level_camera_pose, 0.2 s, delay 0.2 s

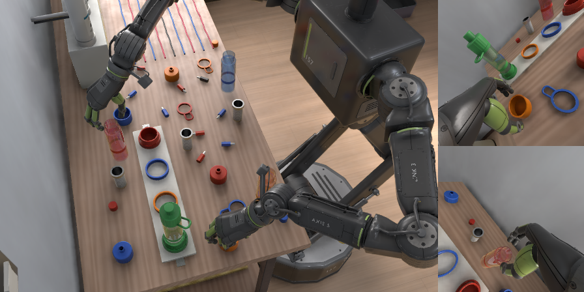R -293 944 769, 0 100 0, -81 0 -58, 48, tips 15 15 124, 24 78 125, 6 79 125, -10 40 66, -21 39 59. L 33 1070 484, 1 100 0, 100 -1 9, 66, tips 15 -6 124, 24 -87 126, 6 -87 125, -10 -40 66, -21 -39 60. Base. Camera 1120, 0 81 58, 100 0 0
R427736442500600500419500442048t500500500i500500500m500500500r500500500l500500500 L508767371501600500600499509066t500500500i500500500m500500500r500500500l500500500 B500500500

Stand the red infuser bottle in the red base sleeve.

R426736443500600500419500442049t500499500l500500501 L508767372501600500600499510066t500501500i500501500
